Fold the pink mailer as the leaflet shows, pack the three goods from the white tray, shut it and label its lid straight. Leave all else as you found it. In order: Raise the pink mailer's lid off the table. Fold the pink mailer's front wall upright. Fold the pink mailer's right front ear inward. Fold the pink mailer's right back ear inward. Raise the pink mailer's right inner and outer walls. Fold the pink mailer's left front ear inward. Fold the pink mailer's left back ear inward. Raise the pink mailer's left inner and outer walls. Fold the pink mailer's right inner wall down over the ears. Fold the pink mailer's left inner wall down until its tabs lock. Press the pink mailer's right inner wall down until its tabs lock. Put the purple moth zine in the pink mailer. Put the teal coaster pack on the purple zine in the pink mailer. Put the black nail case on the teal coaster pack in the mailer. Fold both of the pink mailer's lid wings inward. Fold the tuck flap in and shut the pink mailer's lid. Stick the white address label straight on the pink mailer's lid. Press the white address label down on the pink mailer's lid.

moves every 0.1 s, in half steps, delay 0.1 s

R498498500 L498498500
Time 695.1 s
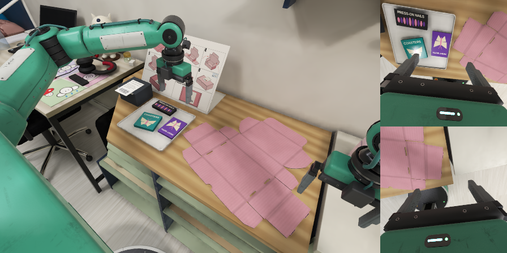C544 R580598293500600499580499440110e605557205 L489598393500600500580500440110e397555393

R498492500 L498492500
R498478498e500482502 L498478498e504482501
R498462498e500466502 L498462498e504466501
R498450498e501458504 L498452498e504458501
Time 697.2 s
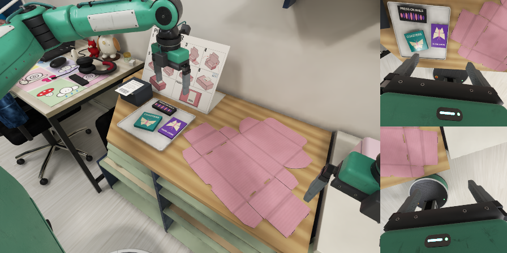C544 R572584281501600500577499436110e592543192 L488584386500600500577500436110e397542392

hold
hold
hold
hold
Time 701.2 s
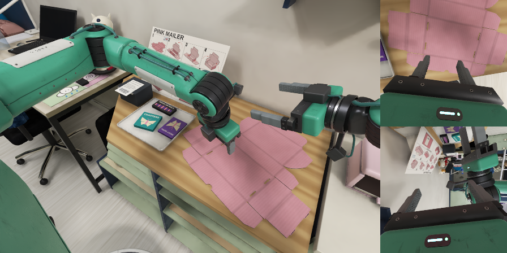C544 R549562342437532571430517431110e595545211 L528606343525595519561500421062e438550385

R601484590481574596500
R599500578484572593500
R591520565484568589500
R585538550485566587500
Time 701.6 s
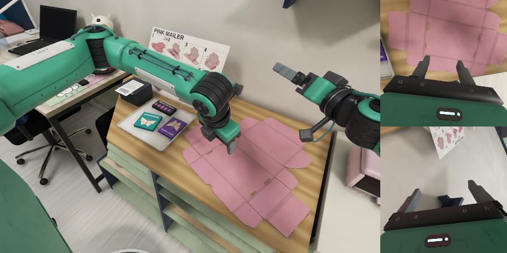C544 R568557363469509595416451477110e594547219 L528606343525595519561500421062e438551385

R582554535483566582500
R574570519482566576500 L498498500
R564580506481566570500
R552588492480562564500
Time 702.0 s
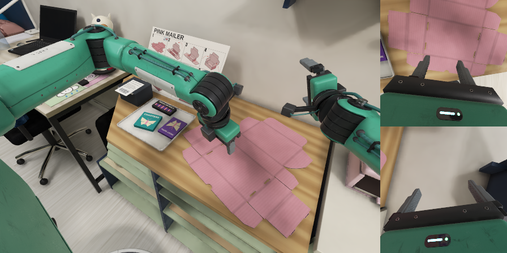C544 R589568373515517597469407521110e593549228 L528607343525595519561500421062e438551385

R542588480481560558500e492512541
R529586472482558550500e492506539
R518582464481554544500e492504537
R508574461482550538500e491508535
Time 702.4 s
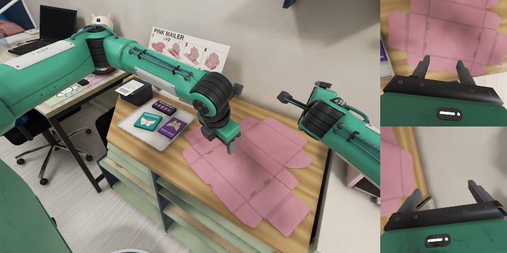C544 R598585371539539583518408535110e592551235 L528606343525595519561500421062e438551385

R502562460483544532500e491508533
R496554461484538526500e491506529
R495546465486534522500e492508527
R492536471487528516500e492506523
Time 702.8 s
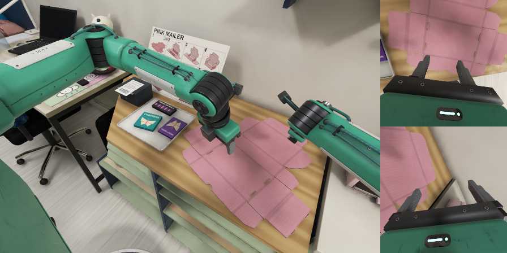C544 R600601363551561560554423533110e591552240 L528606343525595519561500421062e438551385

R492526474490520511500e495502517
R495516481493514507500
R496506489495508505500
hold
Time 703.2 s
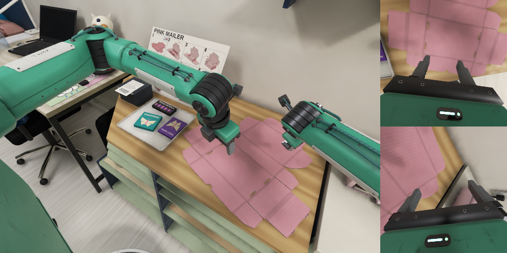C544 R599609357553572545568432527110e590553243 L528607343525595519561500421062e438552385

hold
R498500500
hold
hold
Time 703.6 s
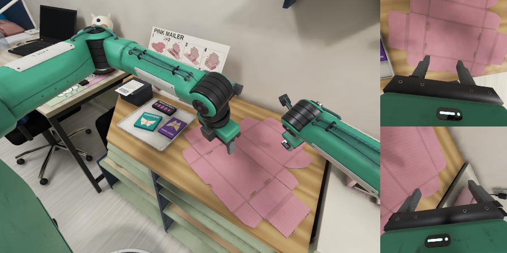C544 R599609356553573543570434527110e590553243 L528606343525595519561500421062e437551385

hold
R496494497
hold
hold
hold
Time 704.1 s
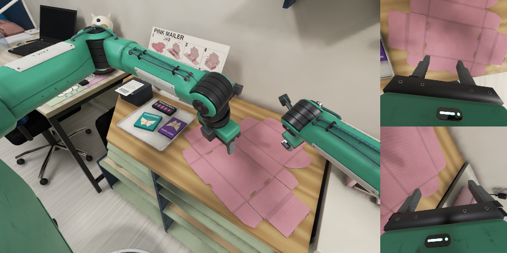C544 R598609356553573543570434527110e590553243 L528606343525595519561500421062e437551385

R495504495482502524486
R489508490462502547500
R483506489457500556500
R481506489457500556500
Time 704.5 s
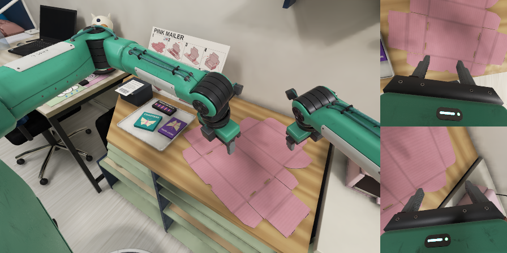C544 R598610355535589529582456535096e589551246 L528606343525595519561500421062e438551385

R482502487457500556500
R481500489459500554500
R487498492474500535500
hold
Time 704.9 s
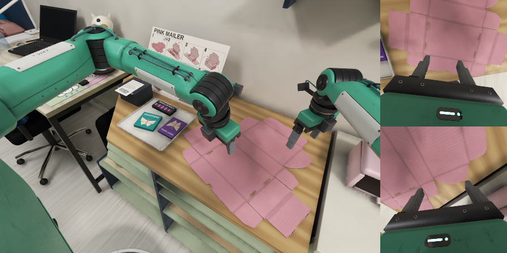C544 R594611353497600500591503542096e583553259 L528607344525595519561500421062e438551385

hold
hold
hold
hold
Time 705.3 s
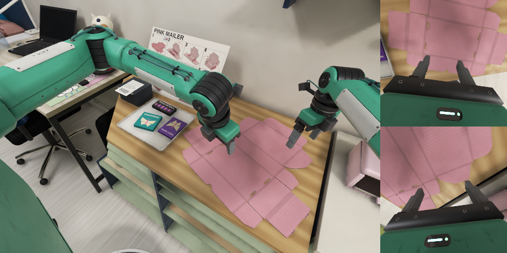C544 R594611353495600498591505542096e582554261 L528606343525595519561500421062e438551385

hold
R498498500
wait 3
R516534504 L512542500512500486500
R535570511e478534539 L524586500523500471500
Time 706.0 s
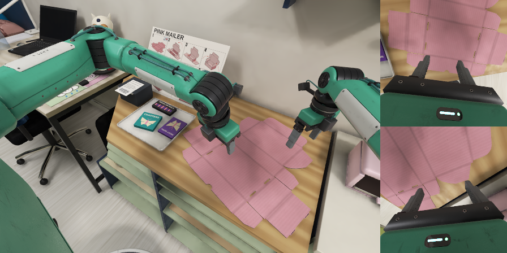C544 R594611353495600499591505542096e581554262 L528607343525595519561500421062e437551385

R542590515498500502500e465544545 L531606499528500466500
R538582516e459546554 L529596498526500465500
R529572510e459542544 L519582493520502473500
R519558505 L509568495513500484500
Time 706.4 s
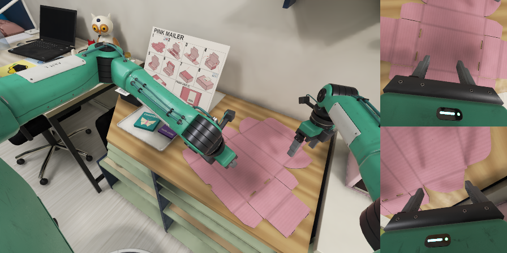C544 R603628357494600498591506542096e576562270 L534626344545582535561500421062e440564383

R510542502 L505554497505500491500
R500532500 L500544498
R496522497 L498524498
hold
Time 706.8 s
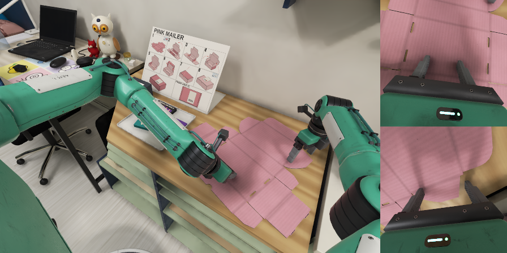C544 R606636358496600498591504542095e571567274 L535637343551576540561500421062e440573381

R498520498497500504500 L498520500
hold
R496518497
R493510493
